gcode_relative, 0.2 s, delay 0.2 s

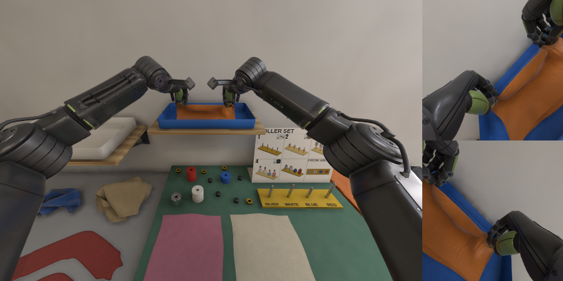R 714 -68 418, 40 0 -92, 89 22 39, 0, tips 17 46 122, 21 60 126, 3 56 125, -12 52 122, -28 53 109. L 710 120 422, 41 0 -91, -88 27 -40, 0, tips 16 -46 122, 22 -56 125, 4 -55 124, -13 -51 122, -28 -52 109. Base. Head 0 32. Camera 113 1 612, 85 0 -52, 0 -100 0

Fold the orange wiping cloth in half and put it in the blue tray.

T1 G91 G1 X8.6 Y-0.3 Z-8.7
T2 G91 G1 X8.8 Y0.1 Z-8.4
